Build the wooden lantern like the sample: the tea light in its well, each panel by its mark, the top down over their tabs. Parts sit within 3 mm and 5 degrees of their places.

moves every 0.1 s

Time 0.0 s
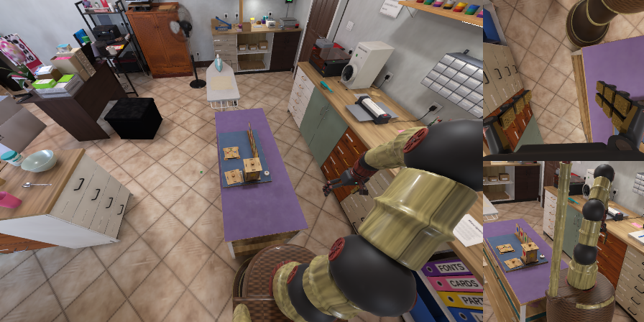C553 R628694345500600500400500500132e582548288 E500552

R499498499
E500508
E501525
E501540
E501540
hold
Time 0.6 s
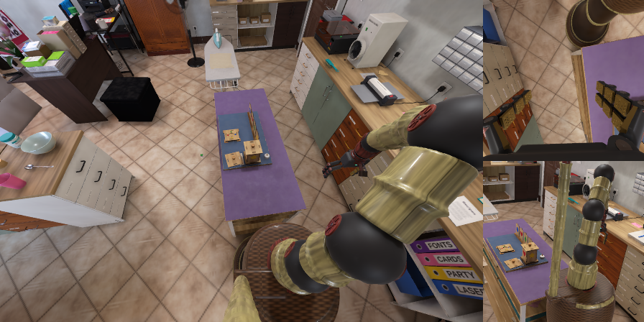C560 R629692346500600500400500501132e583546290 E500559

hold
hold
hold
hold
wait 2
B499501499
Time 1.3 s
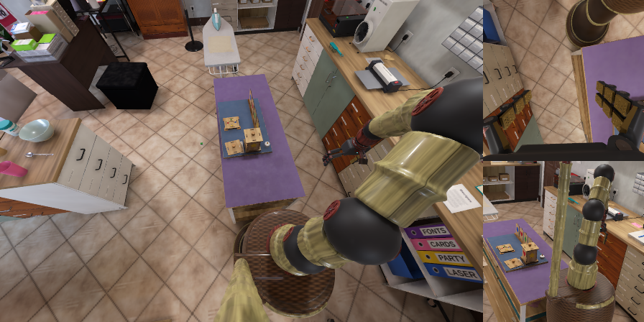C563 R629691346500600500400500501132e583546290 E500562

B497504494
B494509488
B491515481
B488520475
B485524468
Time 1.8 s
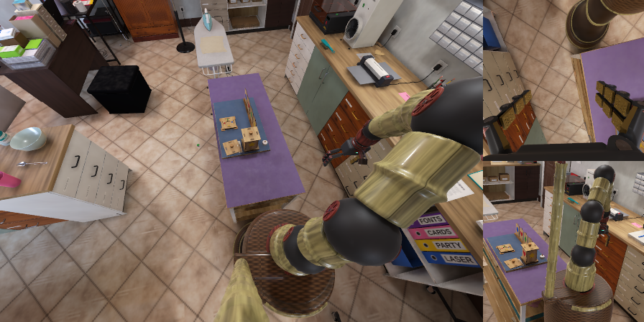C563 R628691346500600500400500501132e582545291 E500562

B482529463
B480533457
B478537452
B476541447
B474545443
